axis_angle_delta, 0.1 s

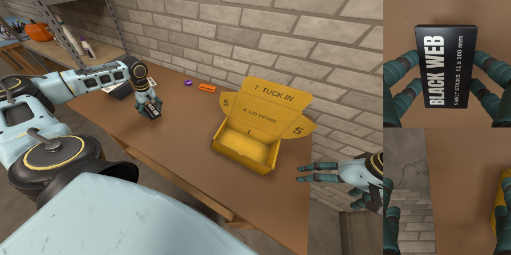R 397 -251 1005, -1 0 -100, 0 100 0, 112, tips 19 -66 131, 19 66 131, -19 66 131, -19 -66 131. L 396 452 942, 0 0 -100, -94 35 0, 52, tips 19 33 131, 19 -35 131, -19 -35 131, -19 33 131. Base. Head 32 53. Camera 115 40 1404, 51 32 -80, 52 -85 0

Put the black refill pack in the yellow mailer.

right position: 0.1 0.0 0.0; rotation: 1.00 0.00 0.08 0.1; index: 0.0 0.0 0.0; middle: 0.0 0.0 0.0; ring: 0.0 0.0 0.0
left position: 1.3 -6.3 1.3; rotation: 0.00 0.01 -1.00 10.5; gripper: 3.7; thumb: 0.0 -0.8 -0.1; index: 0.0 1.4 -0.2; middle: 0.0 1.3 -0.2; ring: 0.0 -1.3 -0.2
base: 0.0 0.0 0.0
